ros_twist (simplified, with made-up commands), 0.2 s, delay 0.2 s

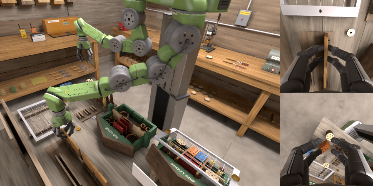R 307 -531 1062, -1 0 -100, -78 63 1, 25, tips 18 -21 146, 18 21 147, -18 21 147, -18 -20 147. L 582 -16 884, 0 0 -100, -97 -26 0, 2, tips 18 8 145, 18 -11 146, -18 -11 145, -18 8 146. Base. Camera 576 656 1581, -46 -68 -57, -85 52 7

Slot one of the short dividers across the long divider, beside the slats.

right_twist: {linear: {x: 0.000, y: 0.000, z: 0.000}, angular: {x: 0.00, y: 0.00, z: 0.00}}
right_gripper: {position: 0.025}
right_thumb: {thumb_x: 0.000, thumb_y: 0.000, thumb_z: 0.000}
right_index: {index_x: 0.000, index_y: 0.000, index_z: 0.000}
right_middle: {middle_x: 0.000, middle_y: 0.000, middle_z: 0.000}
right_ring: {ring_x: 0.000, ring_y: 0.000, ring_z: 0.000}
left_twist: {linear: {x: -0.002, y: 0.003, z: 0.079}, angular: {x: 0.00, y: 0.01, z: -0.04}}
left_gripper: {position: 0.000}
left_thumb: {thumb_x: 0.000, thumb_y: 0.000, thumb_z: 0.000}
left_index: {index_x: 0.000, index_y: 0.000, index_z: 0.000}
left_middle: {middle_x: 0.000, middle_y: 0.000, middle_z: 0.000}
left_ring: {ring_x: 0.000, ring_y: 0.000, ring_z: 0.000}
cmd_vel: {linear: {x: 0.000, y: 0.000}, angular: {z: 0.00}}
